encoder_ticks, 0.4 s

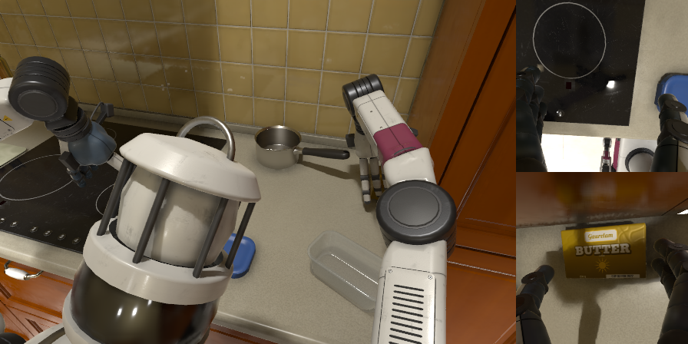R joints 147 9 70 34 93 96 20, 859 -252 952, 16 -33 -93, -99 -2 -17, 112, tips 0 -66 145, 23 65 147, 0 65 147, -23 101 130. L joints 170 62 88 117 111 104 -33, 559 290 1040, 30 0 -95, 0 -100 0, 126, tips 0 76 145, 23 -74 147, 0 -74 147, -23 -74 147. Torso joints 23. Camera 166 -148 1436, 76 24 -60, 29 -96 -2
3722,2154,2841,2432,3110,3146,2278,112,0,-66,145,23,65,147,0,65,147,-23,101,130,3982,2754,3053,3376,3315,3229,1675,126,0,76,145,23,-74,147,0,-74,147,-23,-74,147,23

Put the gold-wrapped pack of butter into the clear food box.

3708,2173,2841,2469,3110,3130,2303,107,0,-65,145,23,64,147,0,64,147,-23,103,129,3982,2754,3053,3376,3315,3229,1674,126,0,76,145,23,-74,147,0,-74,147,-23,-74,147,23
